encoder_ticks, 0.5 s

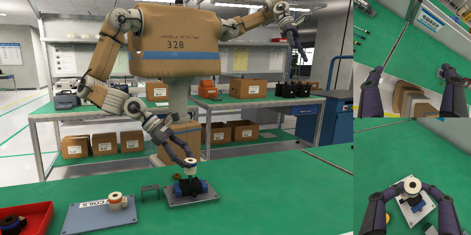R joints 3 28 -15 96 -42 -26 118, 428 -190 120, 56 51 -65, 67 -74 0, 30, tips 0 -23 146, 0 24 146. L joints 14 107 8 138 -58 6 -107, 370 371 455, 60 -21 -77, 16 -91 37, 126, tips 0 75 146, 0 -74 147. Torso joints 660. Base. Camera 955 -515 419, -85 46 -25, 47 88 0
2077,2363,1880,3145,1571,1758,3389,30,0,-23,146,0,24,146,2211,3269,2139,3615,1392,2115,836,126,0,75,146,0,-74,147,660,0,0,2048

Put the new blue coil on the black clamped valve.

2075,2337,1859,3053,1624,1807,3307,15,0,-10,142,0,5,140,2210,3269,2139,3615,1392,2115,836,126,0,75,146,0,-74,147,660,0,0,2048
